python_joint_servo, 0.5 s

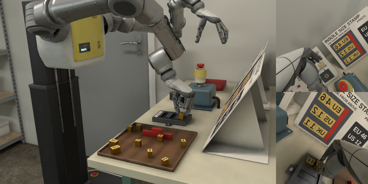R joints 100 26 -111 99 -122 59 -69, 559 10 46, -8 -1 -100, 100 -2 -8, 5, tips 16 35 134, 17 64 135, 7 49 67, -11 47 61. L joints 48 64 -26 131 59 -99 61, 592 284 304, 0 0 -100, -100 0 0, 104, tips 9 10 133, 25 -112 135, 6 -113 135, -11 -113 131. Torso joints 699. Base. Camera 902 -974 435, -46 84 -28, 88 47 -4
right.servo_j([1.737, 0.452, -1.931, 1.733, -2.121, 1.027, -1.202])
right.gripper.move(0.005)
right.move_thumb(0.016, 0.035, 0.134)
right.move_index(0.017, 0.064, 0.135)
right.move_middle(0.007, 0.049, 0.067)
right.move_ring(-0.011, 0.047, 0.061)
left.servo_j([0.839, 1.116, -0.454, 2.294, 1.023, -1.720, 1.068])
left.gripper.move(0.104)
left.move_thumb(0.009, 0.010, 0.133)
left.move_index(0.025, -0.112, 0.135)
left.move_middle(0.006, -0.113, 0.135)
left.move_ring(-0.011, -0.113, 0.131)
torso.move(0.699)
base.move(0.000, 0.000, 0.000)

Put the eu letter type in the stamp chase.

right.servo_j([1.728, 0.431, -1.935, 1.756, -2.200, 1.063, -1.126])
right.gripper.move(0.000)
right.move_thumb(0.017, 0.048, 0.130)
right.move_index(0.019, 0.051, 0.131)
right.move_middle(0.007, 0.048, 0.068)
